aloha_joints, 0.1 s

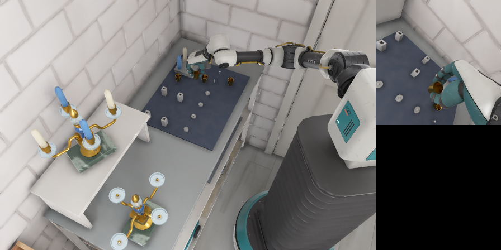R joints 6 54 97 33 -73 34, 451 -543 175, -6 -3 -100, 88 -46 -4, 21, tips 15 28 124, 24 64 126, 6 63 125, -10 41 57, -22 41 51. Torso joints 458. Base. Camera 611 510 1272, -6 -57 -82, -99 12 -1
[0.101, 0.936, 1.701, 0.570, -1.271, 0.594, 0.22, 0.015, 0.028, 0.124, 0.024, 0.064, 0.126, 0.006, 0.063, 0.125, -0.010, 0.041, 0.057, -0.022, 0.041, 0.051, 0.458, 0.000, 0.000, 0.000]

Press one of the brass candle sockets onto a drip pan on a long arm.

[0.203, 0.892, 1.814, 0.500, -1.511, 0.627, 0.07, 0.016, 0.041, 0.121, 0.023, 0.057, 0.123, 0.005, 0.057, 0.123, -0.010, 0.041, 0.057, -0.021, 0.041, 0.051, 0.458, 0.000, 0.000, 0.000]
